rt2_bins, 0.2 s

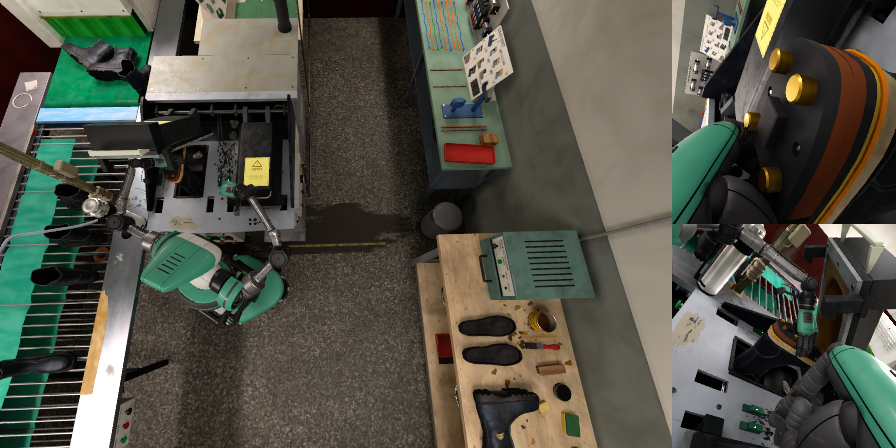R 449 67 1195, 6 25 -97, -26 94 23, 0, tips 21 44 80, 18 47 124, 6 44 74, -10 40 66, -22 39 59. L 476 602 990, 43 27 -86, -59 81 -4, 81, tips 19 -2 124, 18 -98 125, 5 -99 125, -12 -100 122, -28 -94 107. Base. Camera 279 -632 2448, 24 13 -96, 51 -86 1

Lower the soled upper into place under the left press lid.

0 128 128 128 128 128 128 255 128 128 128 128 128 128 128 128 128 128 128 128 128 128 128 132 132 104 125 132 123 78 128 128 128 128 128 128 128 128 128 128 128 128 128 128 128 128 128 128
